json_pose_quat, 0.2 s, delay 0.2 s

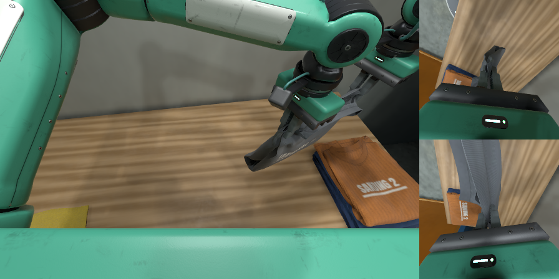R 494 -369 1192, 1 0 -100, 88 47 1, 8. L 384 -171 1188, 0 0 -100, 88 47 0, 7. Base. Head 0 54. Camera 130 -2 1510, 58 0 -82, 0 -100 0
{"right": {"position": [0.494, -0.369, 1.192], "rotation": [0.003, 0.516, 0.857, 0.002], "gripper": 0.008}, "left": {"position": [0.384, -0.171, 1.188], "rotation": [0.001, -0.514, -0.858, -0.001], "gripper": 0.007}, "base": [0.000, 0.000, 0.000], "head": [0.000, 0.949]}

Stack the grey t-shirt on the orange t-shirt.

{"right": {"position": [0.493, -0.370, 1.192], "rotation": [0.003, 0.515, 0.857, 0.003], "gripper": 0.005}, "left": {"position": [0.383, -0.172, 1.189], "rotation": [0.002, -0.515, -0.857, -0.002]}, "base": [0.006, -0.106, -0.168]}
